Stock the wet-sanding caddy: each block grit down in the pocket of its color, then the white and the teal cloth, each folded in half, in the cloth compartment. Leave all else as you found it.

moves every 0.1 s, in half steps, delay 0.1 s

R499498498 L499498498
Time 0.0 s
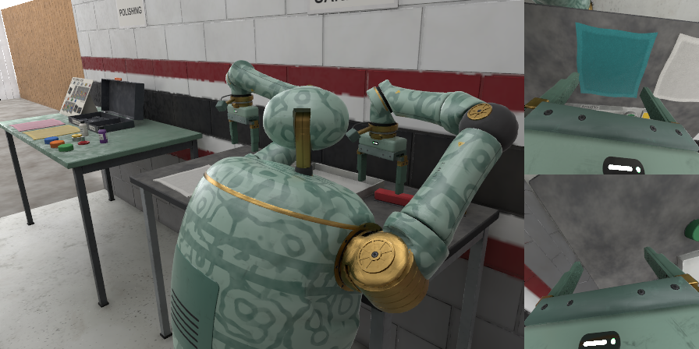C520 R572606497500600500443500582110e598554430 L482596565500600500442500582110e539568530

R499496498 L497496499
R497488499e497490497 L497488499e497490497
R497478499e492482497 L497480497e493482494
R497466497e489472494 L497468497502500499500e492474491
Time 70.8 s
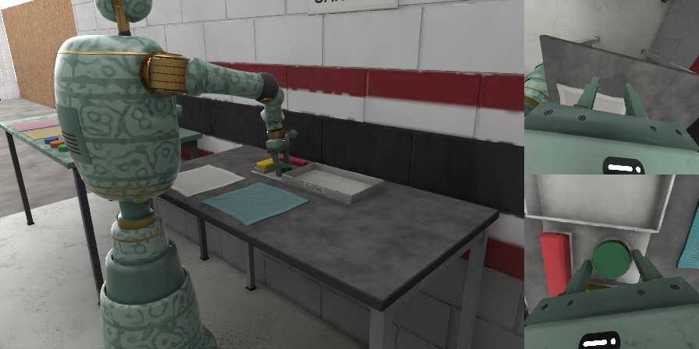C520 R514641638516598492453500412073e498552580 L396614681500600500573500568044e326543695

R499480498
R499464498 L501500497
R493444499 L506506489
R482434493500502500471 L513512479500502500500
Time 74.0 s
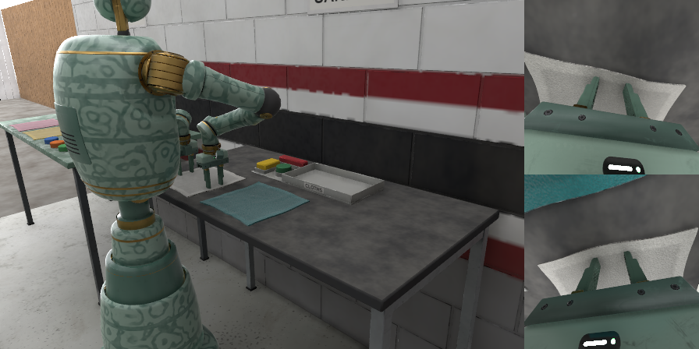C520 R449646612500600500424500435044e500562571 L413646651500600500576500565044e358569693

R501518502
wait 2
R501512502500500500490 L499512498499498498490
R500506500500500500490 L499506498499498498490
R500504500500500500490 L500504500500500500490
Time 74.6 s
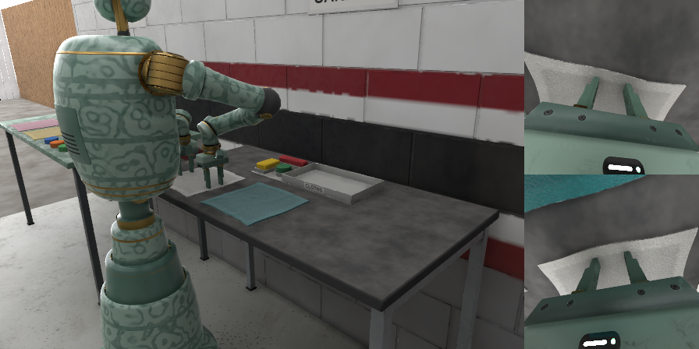C520 R449646612500600500424500435044e500563571 L413646651500600500576500565043e358569693

R500504500500502500490 L501504502500500500490
R500506500500502500490 L501504502500498500490
R502506499500502500490 L500504500500498500490
R502506499500500500490 L500506500500498500490
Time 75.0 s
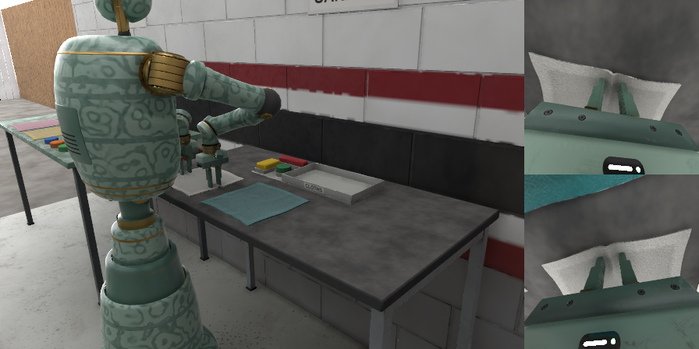C520 R449646612500600500424500435026e500563571 L413645651500600500576500566024e358569693

R502506499500500500492 L500506500500500500492
R502506499500500500492 L500504500500500500492
R502506499500502500492
hold
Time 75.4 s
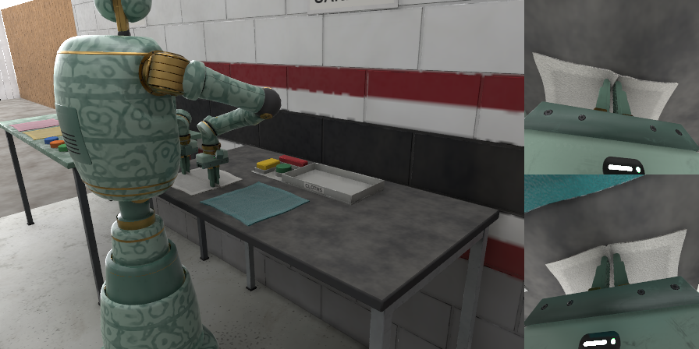C520 R449646612500600500424500435009e500563571 L413645651500600500575500566007e358569693

hold
R502506499500500500500
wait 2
R502488499 L501488502
R502468499501500497500 L501468502501500497500
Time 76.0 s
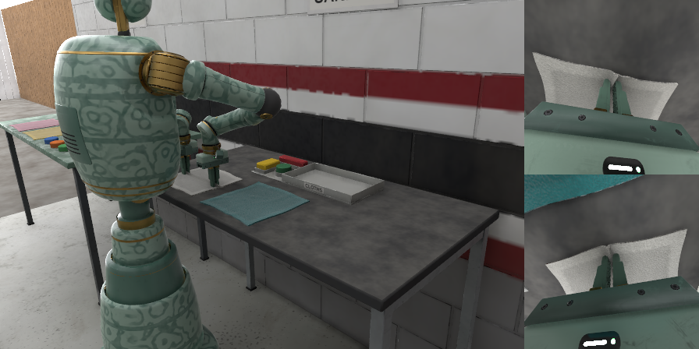C520 R449646612500600500423500436006e500563571 L413645651500600500575500566007e358569693

R503444501503500497500 L502444504504500494495
R503428501504498494500 L501428502
R505422502504498494500 L506420504505502496500e505456517
R512422508506498493500 L513422510507502495500e507454517
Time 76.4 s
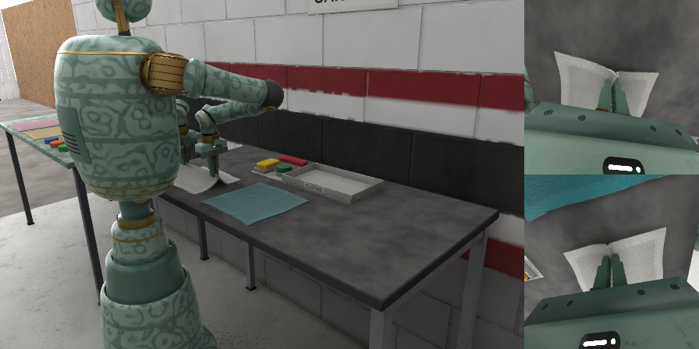C520 R449634612503600502424504435006e502557571 L414633652503600502575496566004e357564695

R525422518507500491500e513450499 L523422518509500490500e506454515
R536418528510500487500e511444500 L534420529512500486500
R541420535513500484500 L539420536513500486500
R543422536513500484500 L542422537513500486500
